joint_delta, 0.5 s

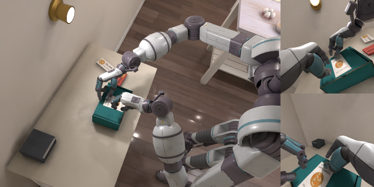R joints 75 35 -85 92 92 -16 22, 702 105 110, -17 70 -69, 87 43 23, 6, tips 19 40 153, 24 77 155, 9 54 93. L joints 24 26 -29 132 -9 -83 40, 597 135 139, 35 6 -93, -93 -6 -36, 18, tips 22 -38 154, 30 -77 154, 6 -77 155. Torso joints 542. Base. Camera 504 646 1112, 2 -55 -84, -92 -34 20

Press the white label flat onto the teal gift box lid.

R495499503495508500484503t493497500i500500500m500500500 L446565543458476709552501t500500500i500500500m500500500 B500500500
